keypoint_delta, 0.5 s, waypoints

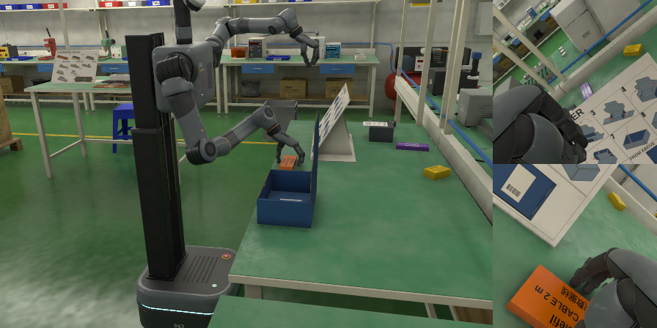R 165 614 1668, 0 100 -1, 97 0 -23, 71, tips 17 4 124, 28 90 125, 6 93 125, -17 93 121. L 277 248 1926, 1 100 0, -98 1 19, 0, tips 16 -42 123, 24 -53 125, 6 -53 125, -13 -51 121. Base. Camera 1413, -1 35 94, 100 2 0

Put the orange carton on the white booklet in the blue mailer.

R500505500505501499496500501t500502499i500498500m500494500r500496500 L500500500496500501504500499t500497499i500503499m500501499r499499500 B500500500
